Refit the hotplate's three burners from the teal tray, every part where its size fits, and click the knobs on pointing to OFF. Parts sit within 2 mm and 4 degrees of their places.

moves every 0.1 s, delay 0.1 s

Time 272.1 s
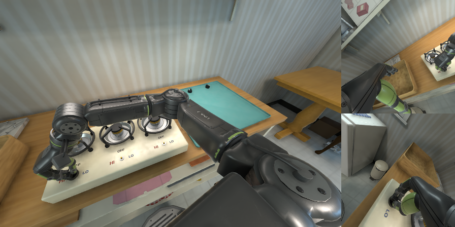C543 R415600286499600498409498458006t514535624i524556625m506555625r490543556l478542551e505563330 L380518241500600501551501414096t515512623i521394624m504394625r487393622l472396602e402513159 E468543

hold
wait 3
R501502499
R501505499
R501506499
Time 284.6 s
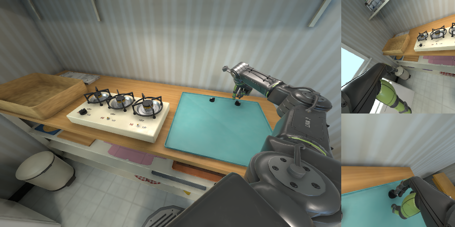C543 R611606404499600499592501540027t515526624i523568625m506568625r490540566l479539559e601557317 L380518241500600501551501414096t515512623i521394624m504394625r487393622l472396602e401513158 E468543

R514500505501506499500e491501509
R505499502501503500500e496499504
R501498500500501500500
R499498500
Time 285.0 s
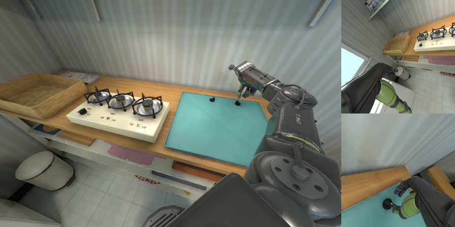C543 R619607406499600500596501529027t515526624i523568625m506568625r490540566l479539559e597557321 L380518241500600501551501414096t515512623i521394624m504394625r487393622l472396602e401513158 E468543

hold
hold
hold
hold
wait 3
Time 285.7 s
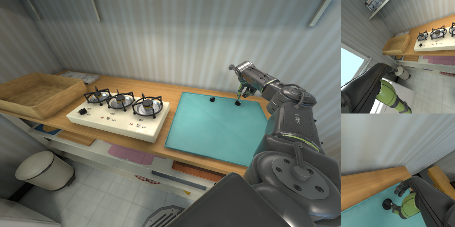C543 R619607406500600500596500529027t515526624i523568625m506568625r490540566l479539559e596557322 L380518241500600501551501414096t515512623i521394624m504394625r487393622l472396602e401513158 E468543

R497498499
hold
hold
R499499499
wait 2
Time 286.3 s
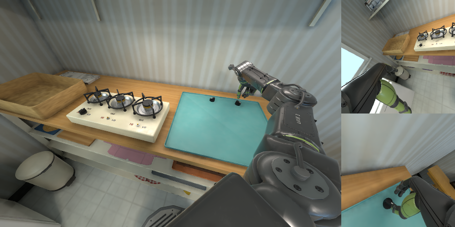C543 R618607406500600500596500529027t515526624i523568625m506568625r490540566l479539559e597557321 L380518241500600501551501414096t515512623i521394624m504394625r487393622l472396602e401513158 E468543

hold
R498508499500497500500t500503500m500499500
R497517498501495499500t501509498i500497499m500497499r500500498l500500499
R498518498t500503500i500499500m500499500r500500499l500501500
R500516499500499500500t501508498i500496499m500496499r500500498l500500498
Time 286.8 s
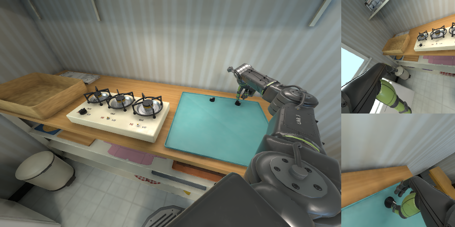C543 R618611406500600500594500533023t515529624i523567625m506567625r490540566l479539559e598558320 L380518241500600501551501414096t515512623i521394624m504394625r487393622l472396602e402513158 E468543

R499512500t500496501i500500501m500501501r500500501l500500501
R499508500m500501501
R499504500
R500502499
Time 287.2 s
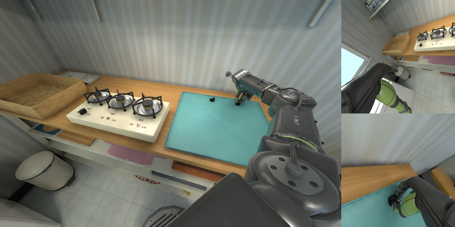C543 R618617406500600500594500534021t515530624i523566625m506566625r490540565l478539559e598560320 L380518241500600501551501414096t515512623i521394624m504394625r487393622l472396602e401513158 E468543

hold
hold
R499500499t500499500
hold
hold
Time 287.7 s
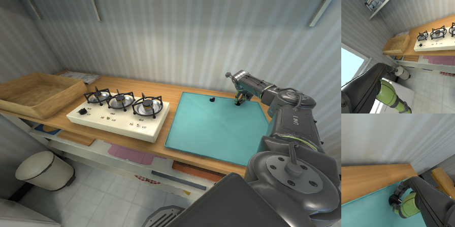C543 R618618406500600500594500534024t515527624i523566626m507567625r490540566l478539560e598560321 L380518241500600501551501414096t515512623i521394624m504394625r487393622l472396602e402513158 E468543

Rt500505500i500495500m500495500
Rt500505500
Ri500494500m500495500
Rt500499500i500494500m500501500
Ri500494500
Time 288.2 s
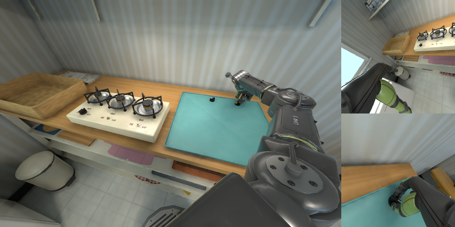C543 R618618406500600500594499534017t515530625i524561626m507563626r490540566l478539560e598560321 L380518241500600501551501414096t515512623i521394624m504394625r487393622l472396602e402513158 E468543

Rt500504499i500498499m500498499
Rt501513497i499496498m499494499r500500498l501500498
Rt502520494i498493496m499491497r500500497
Rt502521493i498491496m499490496l501500497
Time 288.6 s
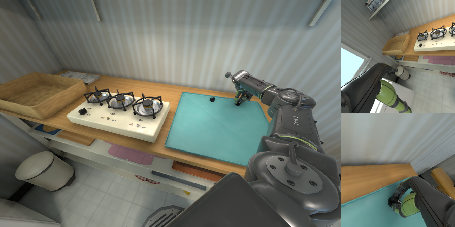C543 R618618406500600500594500534017t515529625i524559626m506564626r490540565l479539559e598560321 L380518241500600501551501414096t515512623i521394624m504394625r487393622l472396602e402513158 E468543

Rr500500497l501500497
Ri499491497r500500497
Rl501500498
Rr500500497l500500498
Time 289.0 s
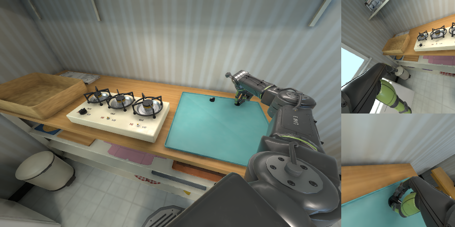C543 R618618406500600500594500534017t515529625i524560625m506564625r490540561l479539556e598560321 L380518241500600501551501414096t515512623i521394624m504394625r487393622l472396602e402513158 E468543

R499495500
R497486499500499500500r500501497l500500498
R488474497500495500500
R474463493500489500500m500496499r500501498l500501498
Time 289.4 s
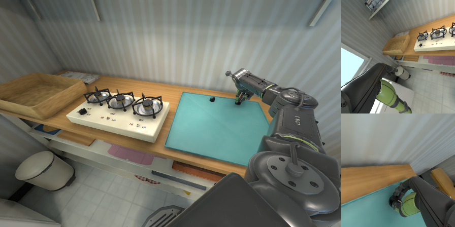C543 R617614405500600500594500535007t515536623i524558625m506558623r490540558l479539553e598559320 L380518241500600501551501414096t515512623i521394624m504394625r487393622l472396602e401513158 E468543

R461459490500484500500t501513496m500495498
R454459488500481500500m500494498r500501499
R448463487500480500500l500501499
R446468487500480500500i498491497m500493497r499501499
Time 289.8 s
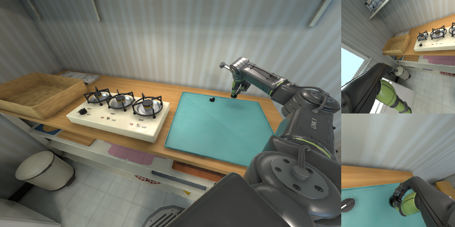C543 R600597402501600501582499557006t515537623i524558625m506558623r490541557l478540552e604556315 L380518241500600501551501414096t515512623i521394624m504394625r487393622l472396602e401513158 E468543

R443472487500479501500
R441476486499479501500
R440480486499479500500t502514495r500501499l500501500
R440484486500479500500
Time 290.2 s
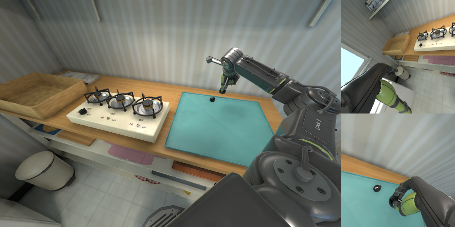C543 R575585396501600501561499579006t514536623i524557625m506558623r490542556l478541551e604554314 L380518241500600501551501414096t515512623i521394624m504394625r487393622l472396602e401513158 E468543

R439486486500479500500e490496511 Le500500500
R439488485499478500500
R439490485500478501500
R439494485500479501500i499493498m499493497
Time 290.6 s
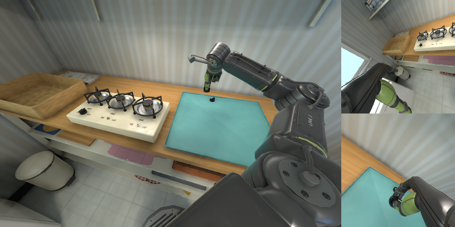C543 R548580390501600502532498595006t514536623i524557625m506558623r490543556l478542551e600553319 L380518241500600501551501414096t515512623i521394624m504394625r487393622l472396602e402513158 E468543

R439496485500479500500
R439497485500478500500
R439498485500478501500e474498517
R439499485499479501500e472496517
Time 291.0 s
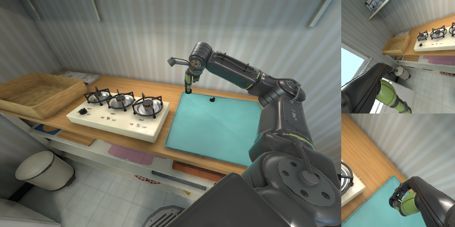C543 R521578383500600502499498600006t515536623i524558625m506557623r490543556l478542551e590553327 L380518241500600501551501414096t515512623i521394624m504394625r487393622l472396602e402513158 E468543

R440499485500479500500
R439500485500479500500
R440500485500479501500
R440500485500478501500
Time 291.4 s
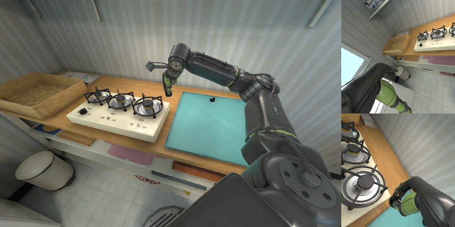C543 R494579377500600502468498595006t515536623i524558625m506557623r490543556l478542551e577553335 L380518241500600501551501414096t515512623i521394624m504394625r487393622l472396602e402513158 E468543

R441501486500479501500
R441501485500479501500e458499509
R440502484501478501500e456499507
R440502485501479501500e456500504
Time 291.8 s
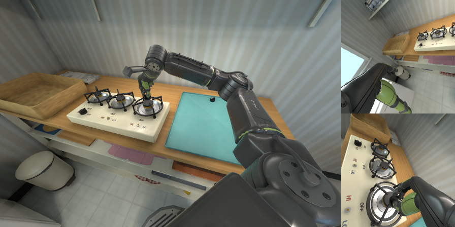C543 R468579371499600501439498579006t515536623i524558625m506557623r490543556l478542551e559553340 L380518241500600501551501414096t515512623i521394624m504394625r487393622l472396602e402513158 E468543

R440504485500479501500
R441503486500479501500
R441506485500479501500
R441508485501479501500
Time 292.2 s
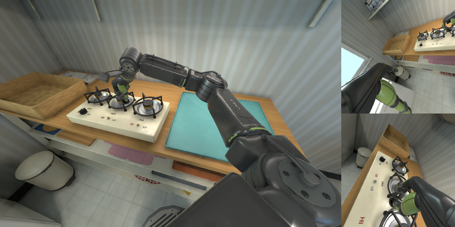C543 R441581365498600501417498555006t515536623i524558625m506557623r490543556l478542551e538554341 L380518241500600501551501414096t515512623i521394624m504394625r487393622l472396602e402513158 E468543

R448512487501480501500
R458516489500483501500
R474517494500489501500
R489514498t501514495m500492496
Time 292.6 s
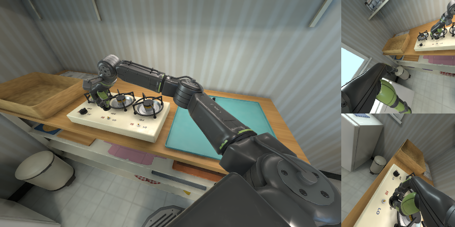C543 R419588359498600501405498530006t515536623i524558625m506557623r490543556l478542551e517557336 L380518241500600501551501414096t515512623i521394624m504394625r487393622l472396602e403513158 E468543

R498509500500499501500e497501499
R502504500e502500500
hold
hold
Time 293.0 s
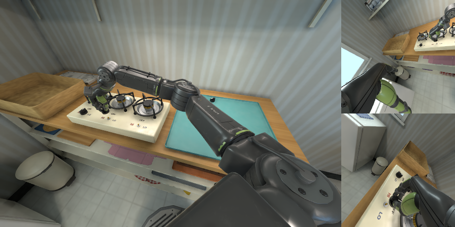C543 R417592359497600501404497528006t514536623i524557625m506557623r490543556l478542551e514559335 L381519241500600501551501414096t515512623i521394624m504394625r487393622l472396602e402514158 E468543

R501499500
hold
hold
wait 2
R503499500
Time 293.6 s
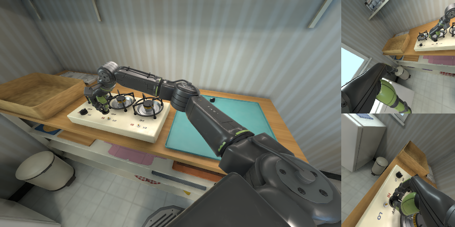C543 R417592359497600501404497528006t514536623i524557625m506557623r490543556l478542551e515559335 L380519241500600501551501414096t515512623i521394624m504394625r487393622l472396602e402514158 E468543

R504499500
hold
hold
hold
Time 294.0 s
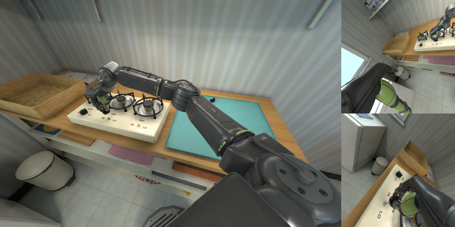C543 R418593359497600501404497528006t514536623i524557625m506557623r490543556l478542551e515559335 L380519241500600501551501414096t515512623i521394624m504394625r487393622l472396602e402514158 E468543

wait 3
R503505496498500501500
R504511493495500503500
R503513495
R502511498
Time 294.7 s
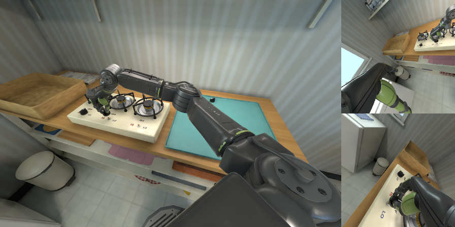C543 R418595358495600497404496528006t514536623i524557625m506557623r490543556l478542551e517562336 L380519241500600501551501414096t515512623i521394624m504394625r487393622l472396602e402514158 E468543

R501508499
R501505500
R501504500
R502504500
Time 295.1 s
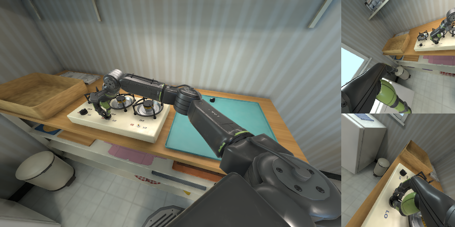C543 R418599357495600496404496528006t514536623i524557625m506557623r490543556l478542551e517564336 L380519241500600501551501414096t515512623i521394624m504394625r487393622l472396602e402514158 E468543

R502505500
R501506500
R501506500
hold
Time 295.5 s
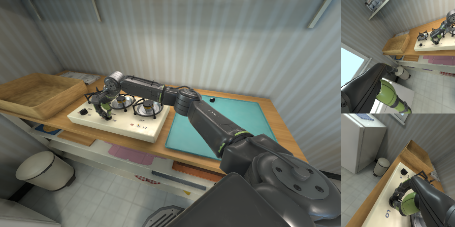C543 R418602357495600496404496529006t514536623i524557625m506557623r490543556l478542551e517566336 L380519241500600501551501414096t515512623i521394624m504394625r487393622l472396602e402514158 E468543

Ri499495498m499492496
hold
hold
R501503500
R501506500
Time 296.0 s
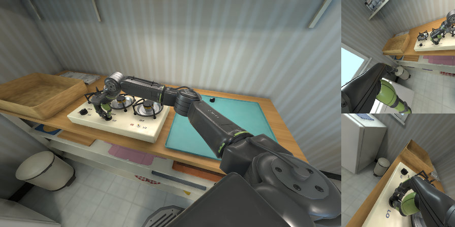C543 R418602357495600496404496528006t514536623i524557625m505557623r490543556l478542551e517566336 L380519241500600501551501414096t515512623i521394624m504394625r487393622l472396602e402514158 E468543

R501508500
R500511500
R500514500
R500516500t503516495i498492497m501496499
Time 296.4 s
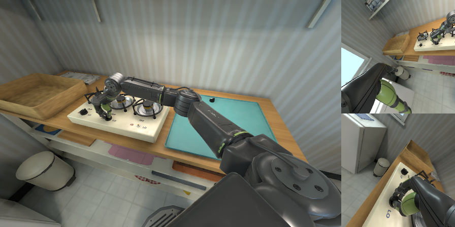C543 R418602357494600496404495529006t514536623i524557625m505556623r490543556l478542551e517566336 L380519241500600501551501414096t515512623i521394624m504394625r487393622l472396602e401514159 E468543

R500518500
R500520500
hold
hold
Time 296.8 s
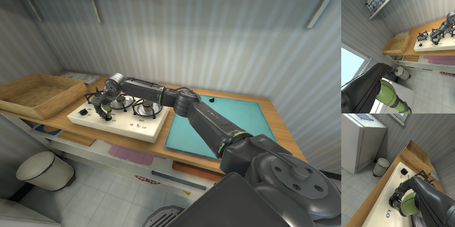C543 R417602358494600497404495529006t514536623i524557625m506557624r490543556l478542551e516567336 L380519241500600501551501414096t515512623i521394624m504394625r487393622l472396602e401514159 E468543

R500519500
R500516500
R500513500
R500510500
R500507500
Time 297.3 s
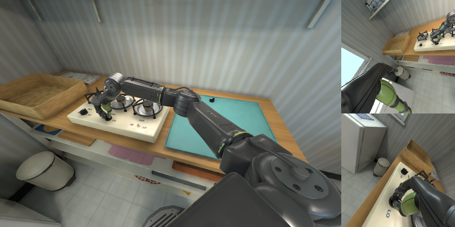C543 R418602358494600496404496529006t515536623i524557625m506557624r490543556l478542551e516566336 L380519241500600501551501414096t515512623i521394624m504394625r487393622l472396602e401514159 E468543

R500504500
R500501500
R501498500
R501497500
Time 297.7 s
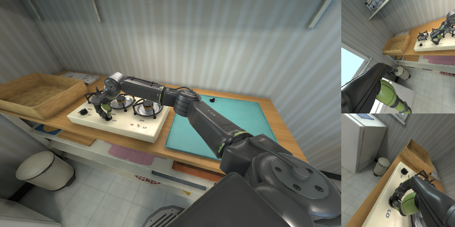C543 R418602357495600496404496529006t515536623i524557625m506557624r490543556l478542551e517566335 L380519241500600501551501414096t515512623i521394624m504394625r487393622l472396602e402514158 E468543

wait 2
Rt501512496i499494498m500497499
R501496499t500504499i499498500m500499500
Rt500499500i500501500m500501500
R500496500t500497500i500503500m500503500
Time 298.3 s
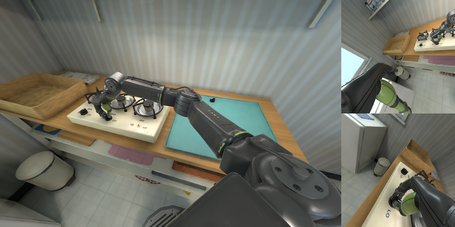C543 R419602357495600496404496529007t515535624i524558625m506557624r490543556l478542551e517566335 L380519241500600501551501414096t515512623i521394624m504394625r487393622l472396602e402514158 E468543

R501496500t500495500i500505500m500505500
R502495499t500492500i500509500m500508501r500499504l501498503
R502489500m500507501l500499503
R504481501500501500500t501496500r500498507l501498505
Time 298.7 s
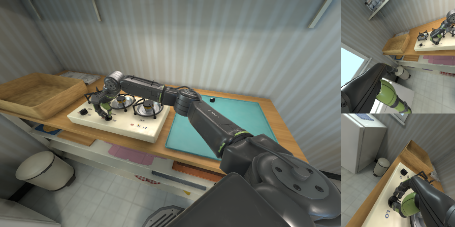C543 R418601357495600496404496528015t514531624i524561625m506561624r490543556l478542551e517565336 L380519241500600501551501414096t515512623i521394624m504394625r487393622l472396602e402514158 E468543

R518472506500503500500i500502500m500502500r500500504l500499503
R534466512500504500500m500501500r500500504l500500502
R548471518500505499500r500500502l500500502
R557480521500507499500r500500502
